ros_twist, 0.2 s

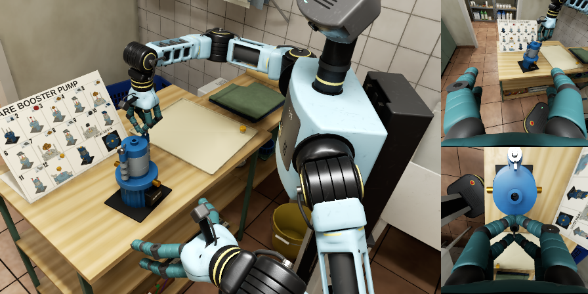R 501 -151 1040, 1 0 -100, 90 -44 1, 0, tips 19 -4 131, 19 8 131, -19 6 130, -19 -8 130. L 338 335 1182, 59 -68 -43, -73 -68 8, 112, tips 19 66 131, 19 -66 131, -19 -66 131, -19 66 131. Base. Camera 287 711 1670, -1 -78 -62, -100 -4 8

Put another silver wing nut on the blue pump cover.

right_twist: {linear: {x: 0.002, y: -0.002, z: -0.017}, angular: {x: 0.00, y: 0.00, z: 0.00}}
right_gripper: {position: 0.000}
right_thumb: {thumb_x: 0.000, thumb_y: 0.023, thumb_z: -0.018}
right_index: {index_x: 0.003, index_y: -0.024, index_z: -0.027}
right_middle: {middle_x: 0.002, middle_y: -0.024, middle_z: -0.030}
right_ring: {ring_x: 0.002, ring_y: 0.025, ring_z: -0.030}
left_twist: {linear: {x: 0.002, y: 0.000, z: -0.001}, angular: {x: 0.00, y: 0.00, z: 0.00}}
left_gripper: {position: 0.112}
left_thumb: {thumb_x: 0.000, thumb_y: 0.000, thumb_z: 0.000}
left_index: {index_x: 0.000, index_y: 0.000, index_z: 0.000}
left_middle: {middle_x: 0.000, middle_y: 0.000, middle_z: 0.000}
left_ring: {ring_x: 0.000, ring_y: 0.000, ring_z: 0.000}
cmd_vel: {linear: {x: 0.000, y: 0.000}, angular: {z: 0.00}}
